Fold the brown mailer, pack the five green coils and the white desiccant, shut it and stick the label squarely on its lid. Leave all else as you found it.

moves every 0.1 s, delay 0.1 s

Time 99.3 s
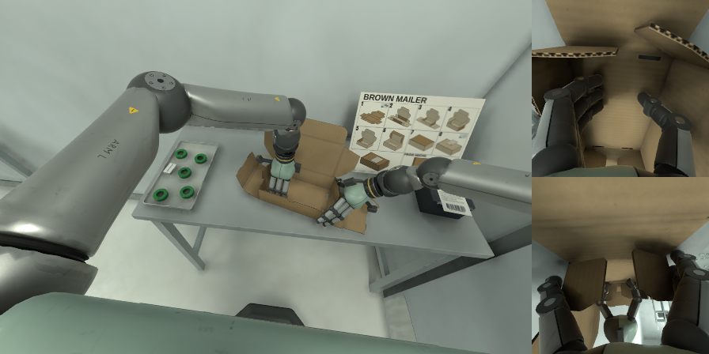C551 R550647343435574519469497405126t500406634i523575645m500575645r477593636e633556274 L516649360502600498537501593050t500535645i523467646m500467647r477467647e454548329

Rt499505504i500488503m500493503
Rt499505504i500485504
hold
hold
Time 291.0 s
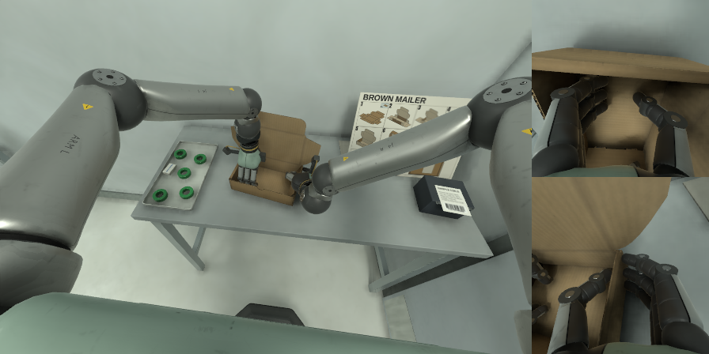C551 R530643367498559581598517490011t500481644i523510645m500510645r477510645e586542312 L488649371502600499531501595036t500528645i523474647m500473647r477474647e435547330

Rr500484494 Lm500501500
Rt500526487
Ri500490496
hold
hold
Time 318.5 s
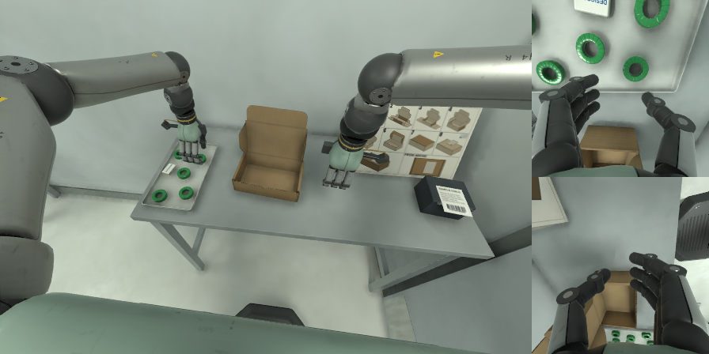C552 R549615344503599514478514403027t500477645i523522646m500521646r477521647e606521295 L438634387500600500522500598062t500541645i523461647m500461647r477461647e410540322

B512515500
B516520499
B513516500
hold
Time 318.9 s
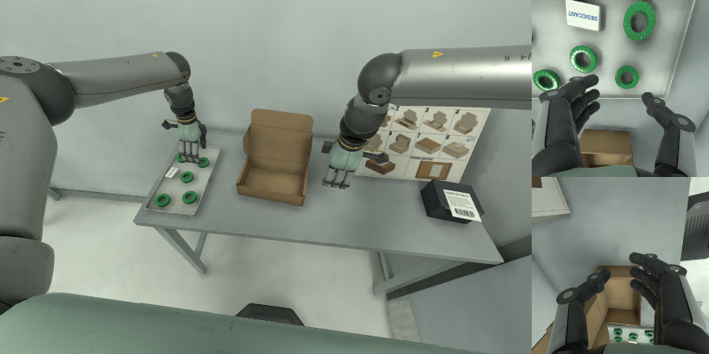C552 R550616344503599513478514403027t500477645i523522646m500521646r477521647e607521294 L439635386500600499522501598062t500541645i523461647m500461647r477461647e411540321

hold
hold
hold
hold
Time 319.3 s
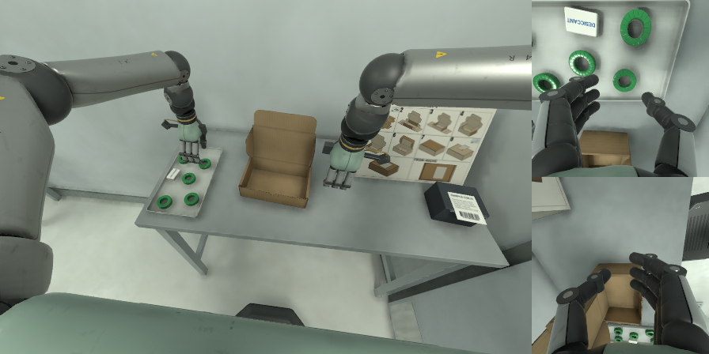C551 R549615344503599514478514403027t500477645i523522646m500521646r477521647e605521296 L438633387500600500522500598062t500541645i523461647m500461647r477461647e409539323

hold
hold
hold
hold
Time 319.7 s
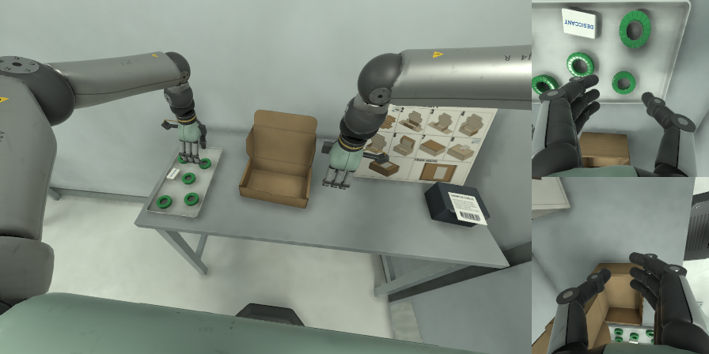C552 R550615344503599514478514403027t500477645i523522646m500521646r477521647e606521295 L438634386500600500522500598062t500541645i523461647m500461647r477461647e410540321

hold
L503511501
L506523503500501500500
L505525502
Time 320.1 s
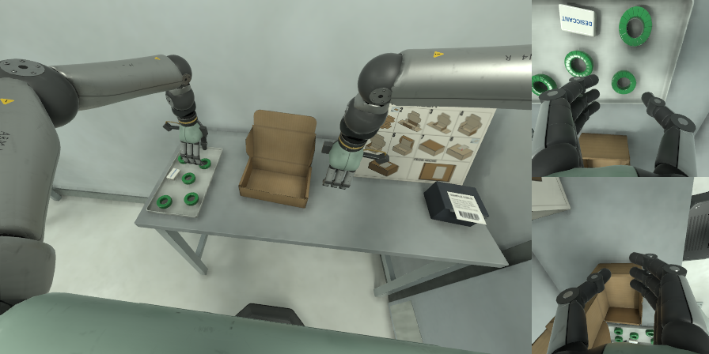C551 R549615344503599514478514403027t500477645i523522646m500521646r477521647e606521295 L440639388500600500522500597062t500541645i523461647m500461647r477461647e412543323

L503521500
L502518499
L500515498
L500509498
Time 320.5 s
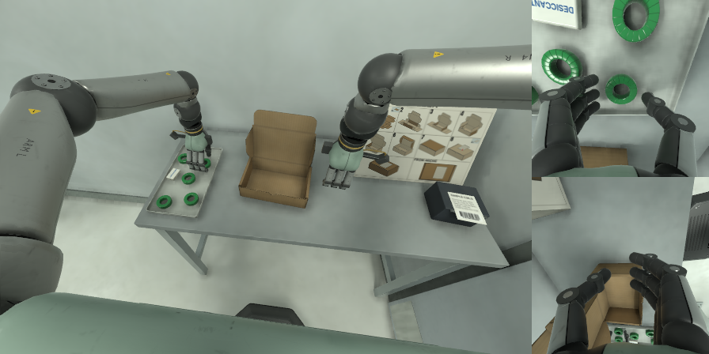C551 R549615344503599514478514403027t500477645i523522646m500521646r477521647e606521295 L440648388500600500522501597062t500541645i523461647m500461647r477461647e414548324

L500502499
L500499499
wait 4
L499499499
hold
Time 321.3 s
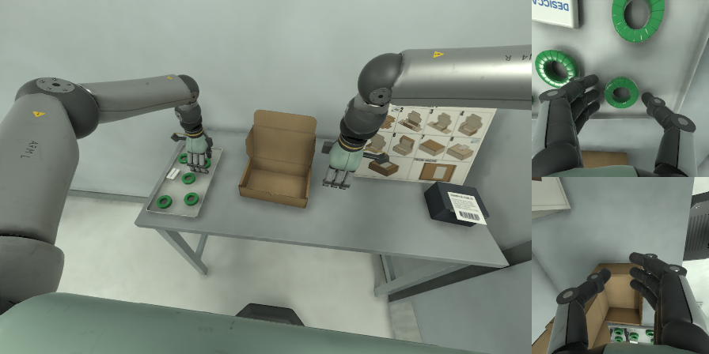C552 R549615344503599514478514403027t500477645i523522646m500521646r477521647e606521295 L440648388500600500522500597062t500541645i523461647m500461647r477461647e414548324

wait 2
Lt500497500i500503500m500503500r500503500
Lt500493500i500507500m500507500r500507500
Lt500490500i500510500m500510500r500510500
Lt500488500i500512500m500512500r500512500
Lt500498500i500501500m500501500r500501500
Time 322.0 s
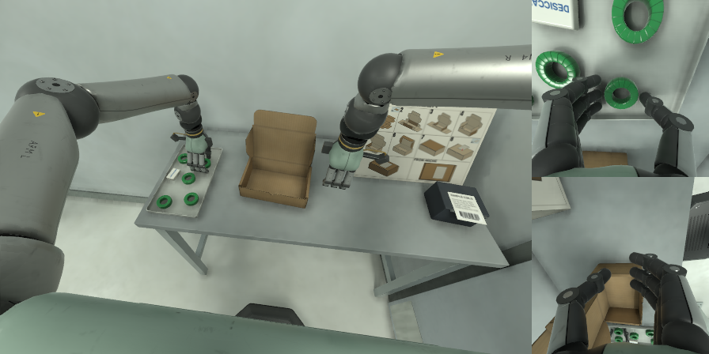C551 R549615344503599514478514403027t500477645i523522646m500521646r477521647e606521295 L440648388500600500522500597049t500535645i523468647m500468647r477468647e414548324

Lt500493498i500502499m500503499r500502499
L500500498t500486496i500504499m500507498r500504499
Lt500481494i500508498m500511497r500508498
Lt500484496
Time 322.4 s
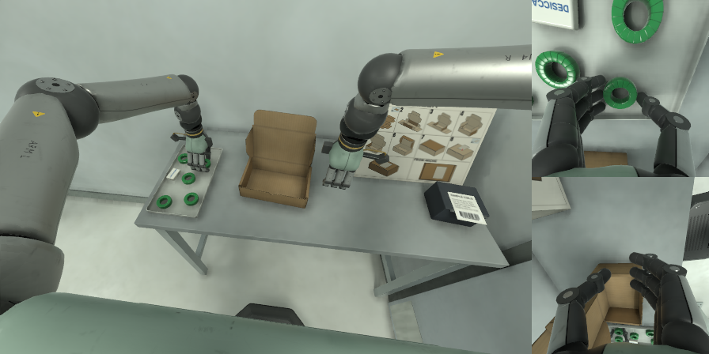C552 R549615344503599514478514403027t500477645i523522646m500521646r477521647e606521295 L440648388500600500522500597044t500529644i523473646m500468646r477474646e414548324

Lt500483495i500508498m500517496r500507498
Li500509498m500519496r500505499
hold
L500492499t500483495
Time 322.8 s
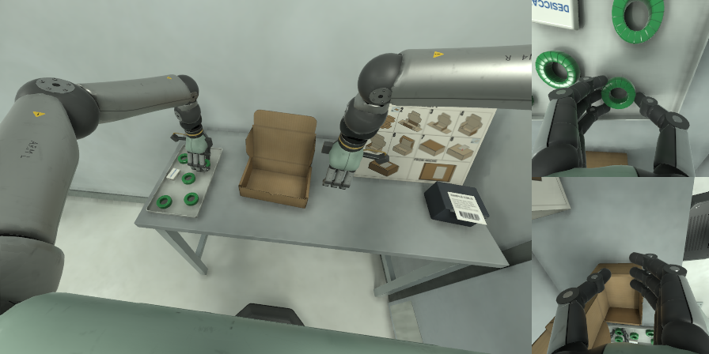C551 R549615344503599514478514403027t500477645i523522646m500521646r477521647e606521295 L440649388500600500522500597043t500529644i523474646m500467646r477479644e414548324

L500478499
L507468492
L518468478
L530471465e489477493
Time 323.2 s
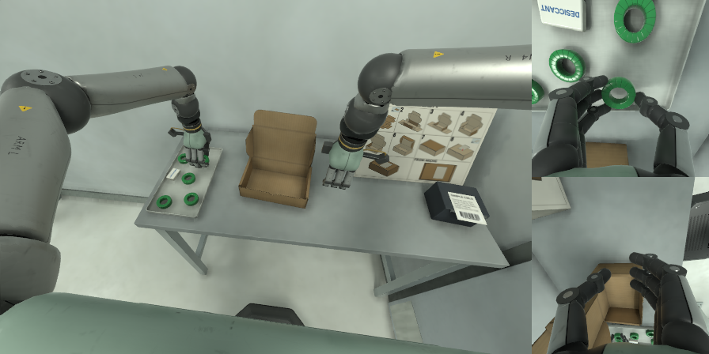C552 R549615344503599514478514403027t500477645i523522646m500521646r477521647e606521295 L442639385500600500522500597043t500529644i523474646m500468646r477480644e410542322

L539477455500501500500e494476494
L546481452e502479497
L550482453e512481501
L554481458e521481504
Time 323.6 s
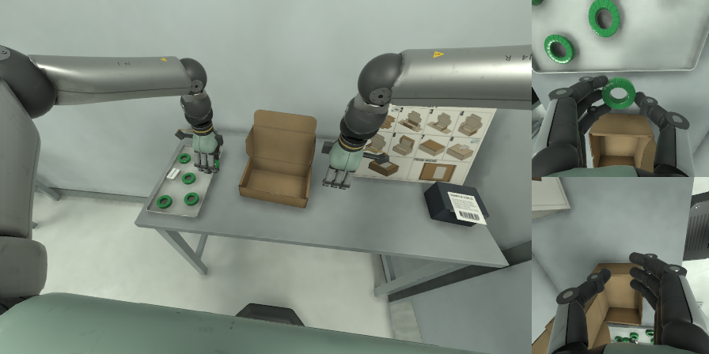C551 R549615344503599514478514403027t500477645i523522646m500521646r477521647e606521295 L460630367500600501523499597043t500529644i523474646m500468646r477480644e409532320

L559482463e533481507
L564484471500499500500e544484509
L567488482e553493511
L569494493e560499510
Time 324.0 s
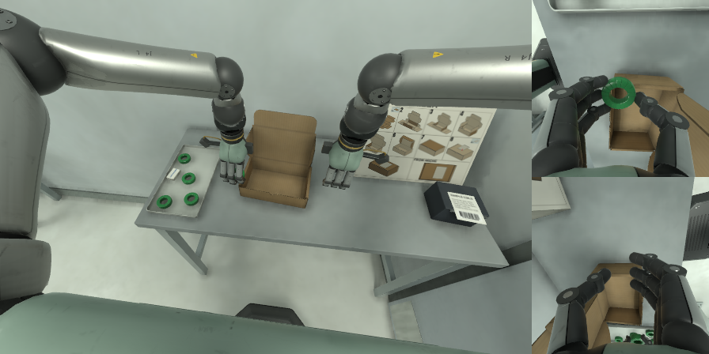C551 R549615344503599514478514403027t500477645i523522646m500521646r477521647e606521295 L486623352499600501522499597043t500529644i523474646m500468646r477480644e427525323

L568500503
L567505512
L566509519
L550508516
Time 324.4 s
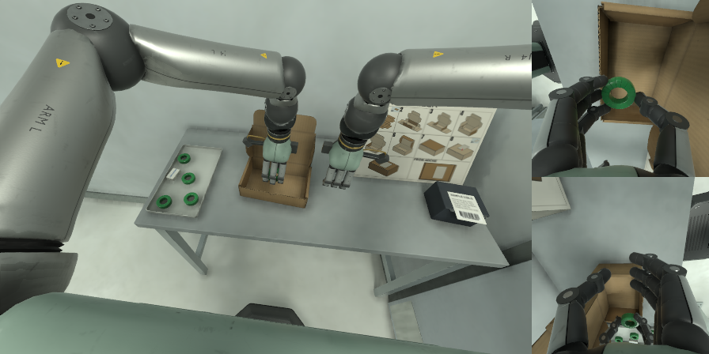C551 R549615344503599514478514403027t500477645i523522646m500521646r477521647e606521295 L516624355499600500522501597043t500529644i523474646m500468646r477480644e457529324

L523503507
L503499502
hold
hold
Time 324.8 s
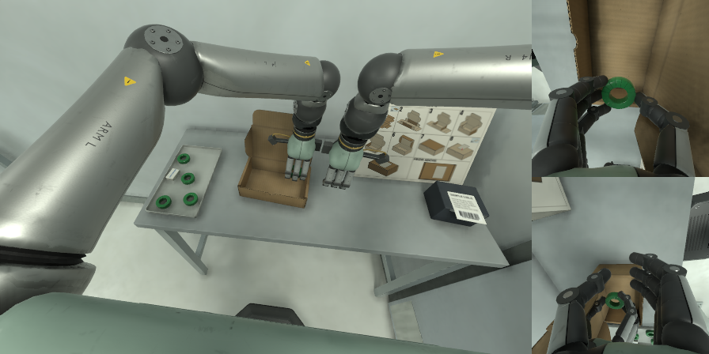C551 R549615344503599514478514403027t500477645i523522646m500521646r477521647e605521295 L525625359499600500522500597043t500529644i523474646m500468646r477480644e464531323

hold
hold
L499500500
Lt500484496i500509498m500519496r500502500
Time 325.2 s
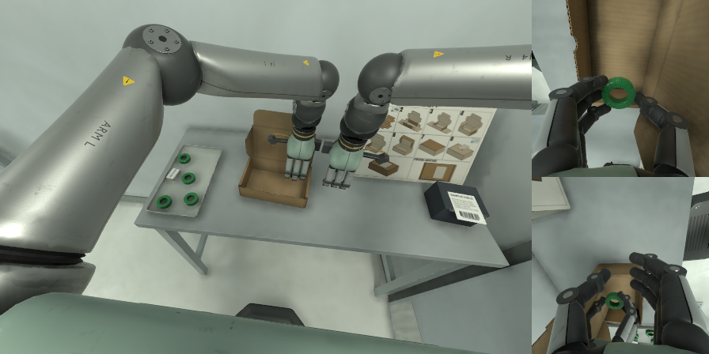C551 R549615344503599514478514403027t500477645i523522646m500521646r477521647e605521295 L526626359499600500522500597043t500529644i523474646m500468646r477480644e464531323

hold
hold
hold
R505499495e501495497 L499513499
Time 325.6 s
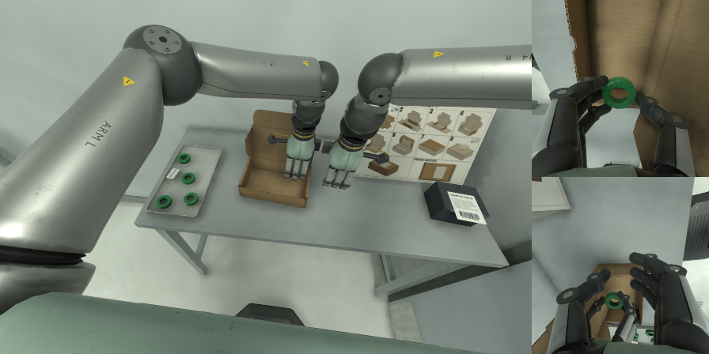C551 R549615344503599514478514403027t500477645i523522646m500521646r477521647e605521295 L525626359499600500522500597043t500529644i523475646m500468647r477480645e464531323

R510499491e505490492 L499528499
R512499490e508493491 L499534498
R512499490 L499532499
R512499490 L499527499
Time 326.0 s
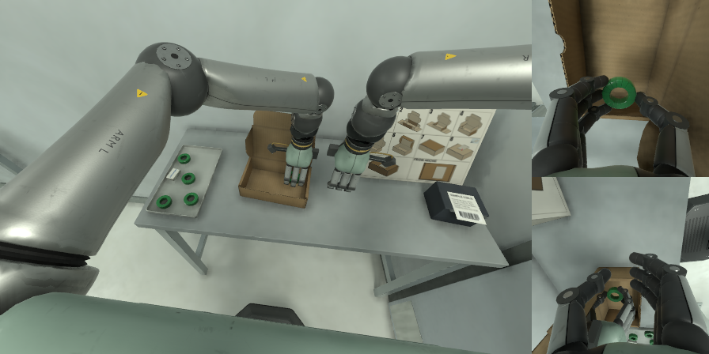C551 R554616340503599514478514403027t500477645i523522646m500521646r477521647e609518291 L526640359499600500522500597043t500529644i523475646m500468647r477480645e466540325

R512498490 L499523499
R512498490500501500500 L499517499
R511499490 L499512499
R506499494 L499505499
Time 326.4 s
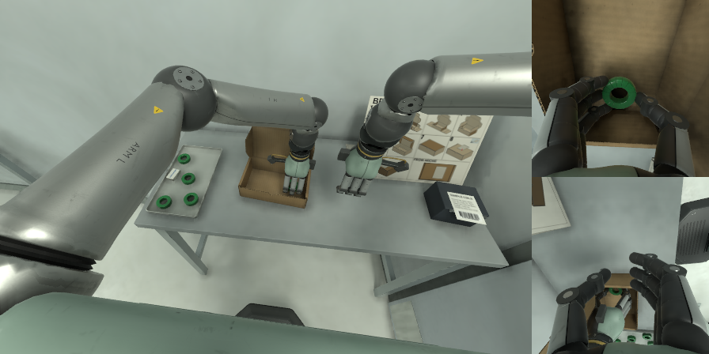C551 R560615337503599514477514404027t500477645i523522646m500521646r477521647e615519286 L526648359499600500522500597043t500529644i523475646m500468647r477480645e467545325

L498501499
hold
hold
hold
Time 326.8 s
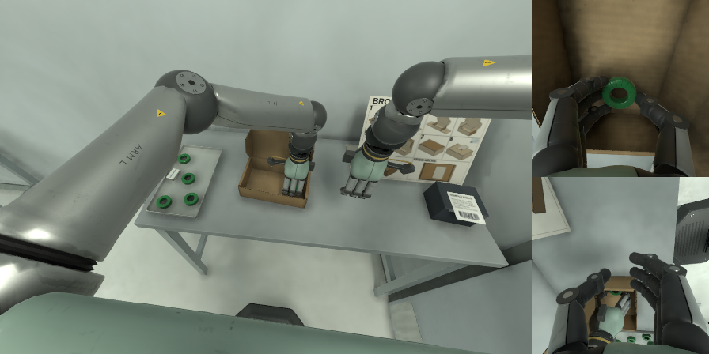C551 R561615336503599514477514404027t500477645i523522646m500521646r477521647e615519286 L525649359500600500522500597043t500529644i523475646m500468647r477480645e467546325

hold
hold
R498499499 L498499498
hold
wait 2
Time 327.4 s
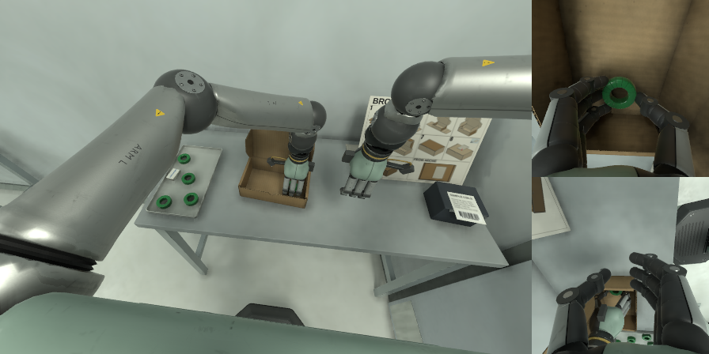C551 R560615336503599514477514404027t500477645i523522646m500521646r477521647e615519286 L525649359500600500522500597043t500529644i523475646m500469647r477481645e466545325

Lt500487497i500506499m500513497
Lt500496500i500502500m500505500r500501500
Lt500501500i500499500m500499500r500499500
hold
Li500499500m500499500r500498500
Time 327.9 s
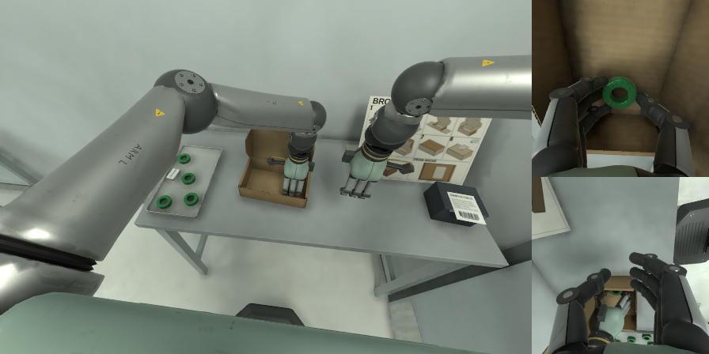C551 R560615336503599514477514404027t500477645i523522646m500521646r477521647e615519286 L525649359499600500522500597047t500532645i523474646m500467647r477480645e467545325

Lt500500499i500499500m500499500r500498500
Lt500502500i500497500m500497500r500496500
Lt500507500i500491500m500492500r500490501
Lt500511500i500488501m500488500r500484502
Lt500508500m500492500
